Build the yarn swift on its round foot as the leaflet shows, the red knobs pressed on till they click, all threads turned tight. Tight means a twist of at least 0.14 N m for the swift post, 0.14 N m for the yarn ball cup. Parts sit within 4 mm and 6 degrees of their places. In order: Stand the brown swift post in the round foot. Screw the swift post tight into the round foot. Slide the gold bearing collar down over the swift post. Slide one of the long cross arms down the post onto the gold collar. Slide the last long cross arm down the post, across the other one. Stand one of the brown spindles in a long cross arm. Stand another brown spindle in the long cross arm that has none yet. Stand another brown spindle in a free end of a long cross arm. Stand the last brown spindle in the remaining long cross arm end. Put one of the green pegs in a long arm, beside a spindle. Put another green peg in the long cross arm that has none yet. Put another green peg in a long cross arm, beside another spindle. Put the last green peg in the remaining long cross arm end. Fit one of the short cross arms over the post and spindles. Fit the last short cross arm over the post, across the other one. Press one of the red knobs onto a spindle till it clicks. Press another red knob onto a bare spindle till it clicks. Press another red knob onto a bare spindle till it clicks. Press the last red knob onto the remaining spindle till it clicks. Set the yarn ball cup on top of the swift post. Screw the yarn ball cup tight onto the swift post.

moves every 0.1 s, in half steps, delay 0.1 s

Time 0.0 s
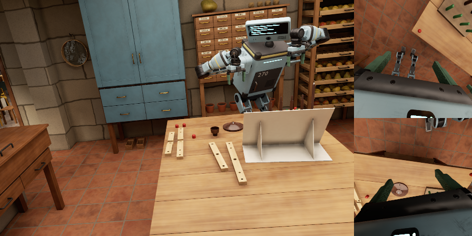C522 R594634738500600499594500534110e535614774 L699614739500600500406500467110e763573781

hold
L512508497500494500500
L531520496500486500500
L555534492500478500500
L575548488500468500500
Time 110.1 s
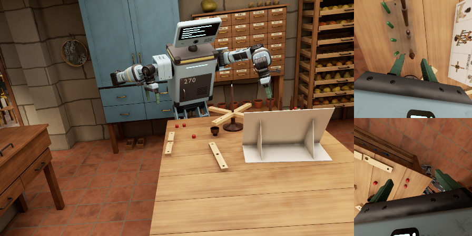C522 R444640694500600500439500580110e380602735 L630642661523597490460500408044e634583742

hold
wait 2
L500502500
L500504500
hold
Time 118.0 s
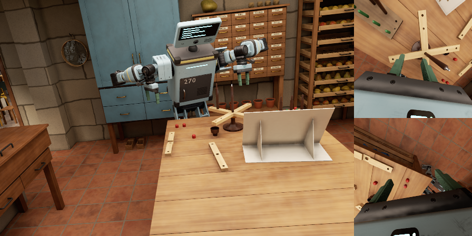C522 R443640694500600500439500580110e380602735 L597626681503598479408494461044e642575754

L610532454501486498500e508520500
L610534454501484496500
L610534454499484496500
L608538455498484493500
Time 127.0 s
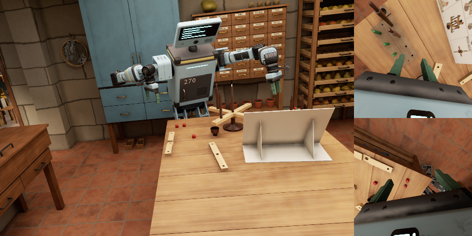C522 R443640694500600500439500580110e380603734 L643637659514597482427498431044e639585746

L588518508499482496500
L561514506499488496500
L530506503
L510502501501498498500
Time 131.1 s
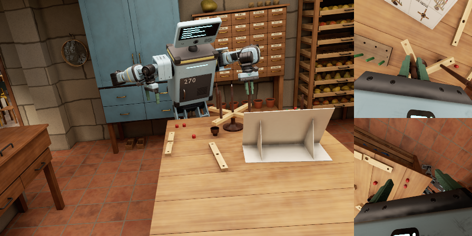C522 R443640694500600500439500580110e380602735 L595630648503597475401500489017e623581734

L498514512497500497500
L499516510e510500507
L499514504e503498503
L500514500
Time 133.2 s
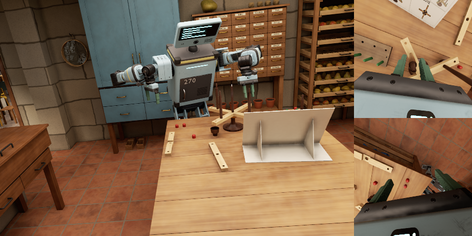C522 R444640694500600500439500580110e380603734 L595634651504596473401501489034e626583735

L509424513499494502509
L524430516498488501500
L552454514496480499506
L584486513494472498500
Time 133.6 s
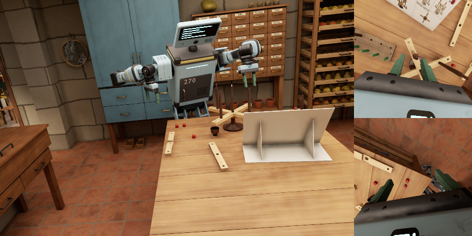C522 R443640694500600500439500580110e380603734 L598618653505596472402500483044e627576739

L606514509494468500500e541502536
L615530508492468500500
L615538506492468498500
L615542508493470496500
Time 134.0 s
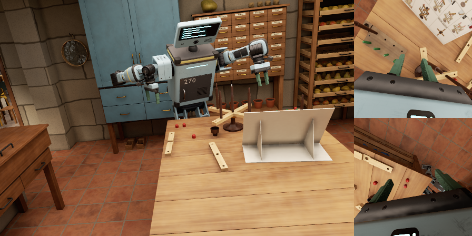C522 R444640694500600500439500580110e380603735 L621622655513594469408499460044e635576746

L615542508492470493500
L615542508492470493500
L616542510492470493500
L615540512492470493500
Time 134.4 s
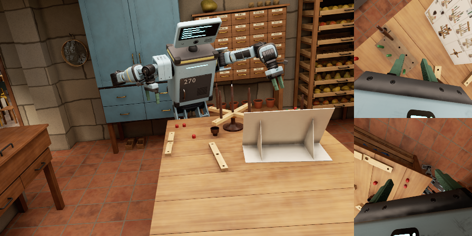C522 R443640694500600500439500580110e380603735 L646631657524592468420500440044e642582751

L613540513492472491500
L610540515492474491500
L595532512494480492500e506516506
L570524509496486493500
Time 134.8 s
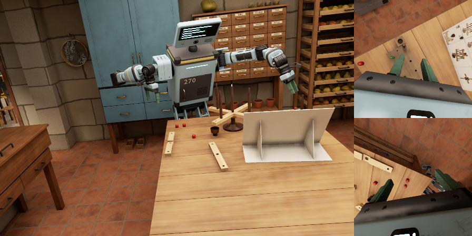C522 R444640694500600500439500580110e380603735 L671640660535588469434500425044e646588754

L542514506497490495500
L518508503
hold
hold
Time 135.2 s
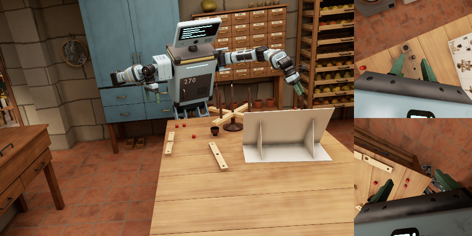C522 R443640694500600500439500580110e380602735 L679642661539587469438500421044e646589754

hold
L503514497
L509530492501500502500
L512544489
L510548488
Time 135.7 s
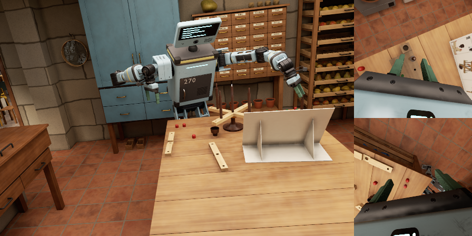C522 R443640694500600500439500580110e380602735 L680647660539587470438500421044e645591753

L511550491
L511546491
L509542492
L508538494500500500460
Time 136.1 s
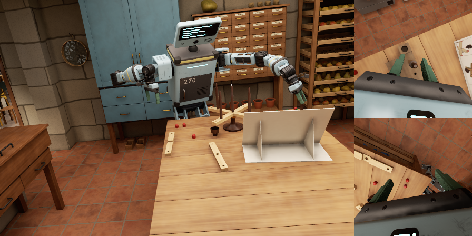C522 R444640694500600500439500580110e380602735 L682657658538587470438500421044e643597749

L505522497500500500460
L502506499500500500460
hold
hold
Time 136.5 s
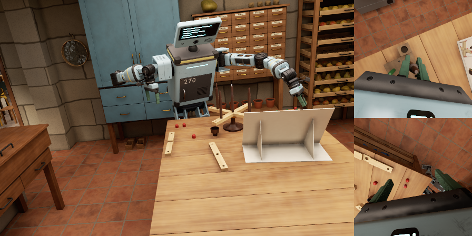C522 R444640694500600500439500580110e380602735 L683661657538587470438500421017e641600747

hold
L500496500
L500478500
L495458503
L470440510
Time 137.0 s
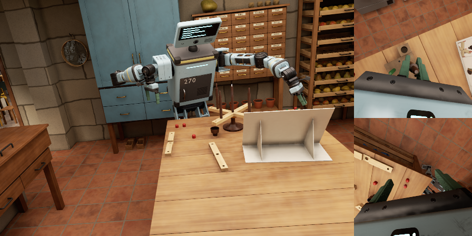C522 R444640694500600500439500580110e380602735 L683658657538587470438500421017e642599747

L442432518
L423432527
L411440531501500502500
L402452535e512456529
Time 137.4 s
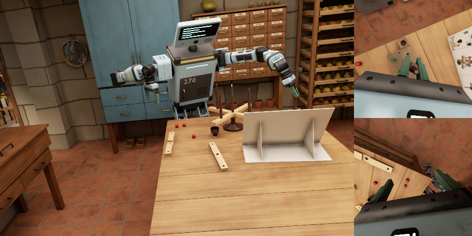C522 R444640694500600500439500580110e380602735 L670644662539587469438500421017e646590754

L394462539
L389470543
L386474545
L387478547
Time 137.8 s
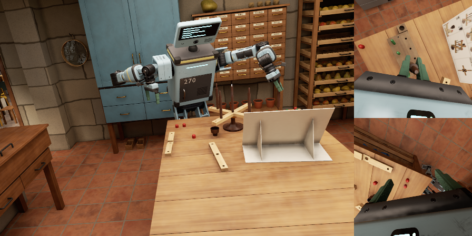C522 R443640694500600500439500580110e380602735 L647636670538587470438500422017e649582761

L384482551
L382484552
L384486552501500498500e480470483
L386486553
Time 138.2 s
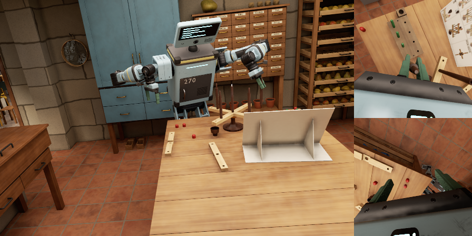C522 R444640694500600500439500580110e380602735 L622632682538587469438499421017e648578761

L392490553501500498500
L412494542
L436496531
L466500517500500500500
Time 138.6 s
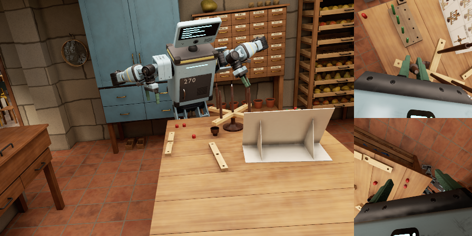C522 R443640694500600500439500580110e380602735 L602629692539586469438500422017e642572756

hold
hold
hold
L495508503
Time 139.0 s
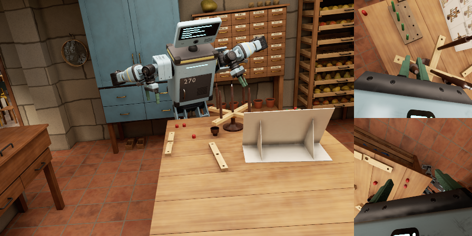C522 R444640694500600500439500580110e380602735 L599630693540586469438500422017e640572754

L490514505501500498500
L493516504
L498516499
L500516500
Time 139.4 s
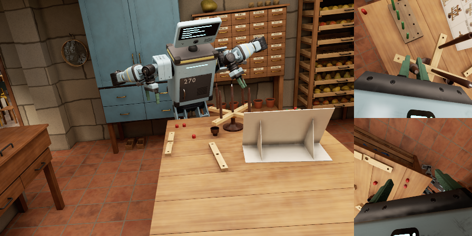C522 R443640694500600500439500580110e380602735 L598632694540586469438501422017e640572753

L500514500
L500514500
L500514500
L500514500
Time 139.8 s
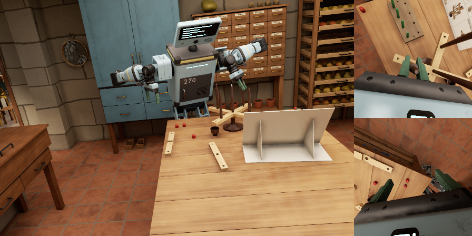C522 R444640694500600500439500580110e380602735 L598636694540586469438501422017e640574752

L500514500e497500497
hold
L500502500
hold
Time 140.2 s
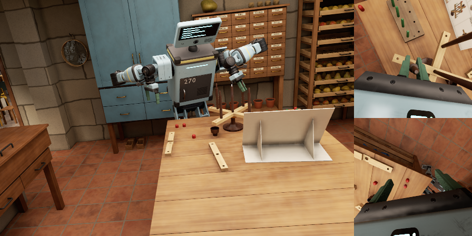C522 R443640694500600500439500580110e380602735 L598638694540586469438501422017e640574752

hold
L500500500500500500517
hold
hold
hold
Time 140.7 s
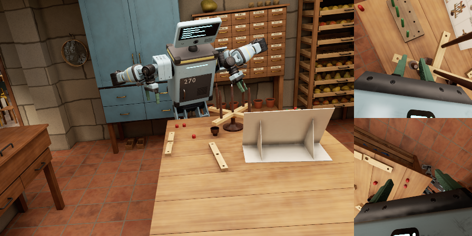C522 R444640694500600500439500580110e380602735 L598638694540586469438501422034e640574752

L498488501
L492466506
L486444510
L483428514
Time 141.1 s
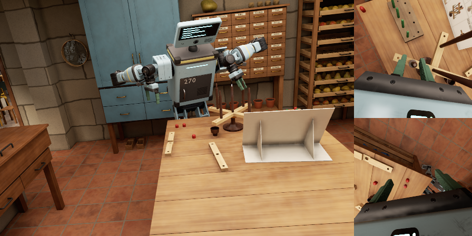C522 R444640694500600500439500580110e380602735 L597633695540586469438501422034e639573752

L494426506498502501504
L512434495495506503500
L539466481496512505500
L564508467498520508500e543528544
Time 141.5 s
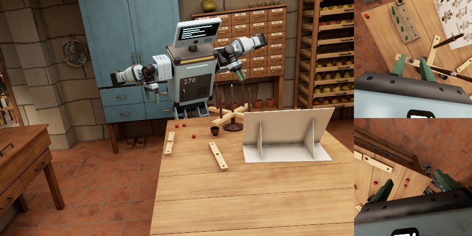C522 R443640694500600500439500580110e380602735 L597618695538586465435498424038e640567756

L579542459502526509500e549546546
L582562458506530508500e545552543
L578576463506534508500e537554536
L574586470506538506500
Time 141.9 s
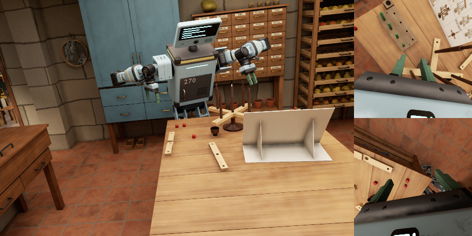C522 R444640694500600500439500580110e380603735 L614628686525589462421495438038e649575766

L563592477505540504500
L553602485506540500500
L541606489505540497500
L529608494502538494500
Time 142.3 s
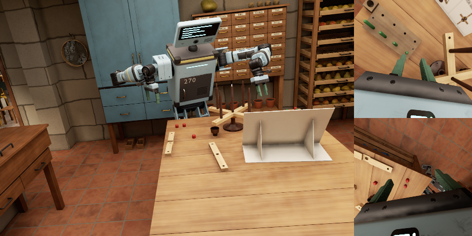C522 R444640694500600500439500580110e380602735 L627649682512591461407496464038e655587771

L520596498500534494500e505534504
L513574500501526496500
L506546500501516498500
L502520501500508500500
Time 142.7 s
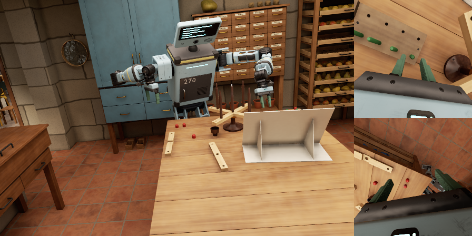C522 R444640694500600500439500580110e380602735 L631668681505592460401500486038e656595772

hold
L500500500
hold
hold
L499514498
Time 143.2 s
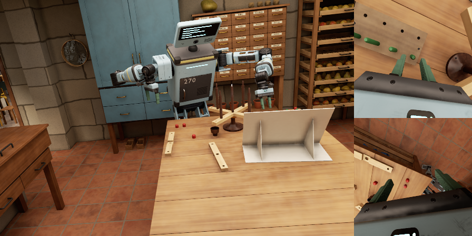C522 R444640694500600500439500580110e380602735 L631669681505592460401500488038e656597772

L498528493
L498540491
L499542489
L501540490
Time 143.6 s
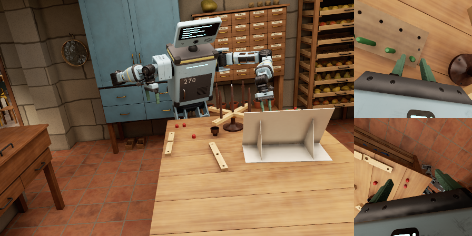C522 R444640694500600500439500580110e380602735 L631676680504592460401500488038e656599770

L500534494500500500462
L499518498
L500506500
hold
